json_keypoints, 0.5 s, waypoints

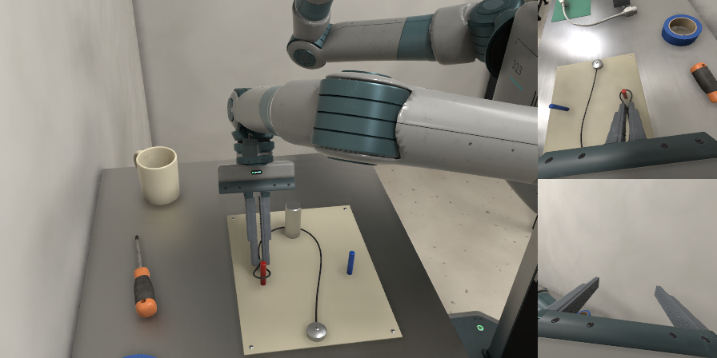R 606 -218 459, 88 48 -7, 46 -87 -14, 128. L 591 55 31, 2 52 -85, 100 -3 0, 7. Camera 679 759 727, -12 -80 -59, -99 14 1
{"right": {"points": [500.4, -274.9, 468.0, 571.3, -153.1, 469.8, 639.9, -282.5, 449.0]}, "left": {"points": [588.7, -8.0, 133.3, 604.3, 54.4, 31.1, 576.9, 55.2, 31.1]}}

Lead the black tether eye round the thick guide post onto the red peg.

{"right": {"points": [500.3, -274.7, 468.0, 571.3, -152.9, 469.7, 639.8, -282.4, 449.1]}, "left": {"points": [593.2, 18.0, 132.7, 603.2, 55.0, 18.5, 583.2, 55.0, 18.5]}}
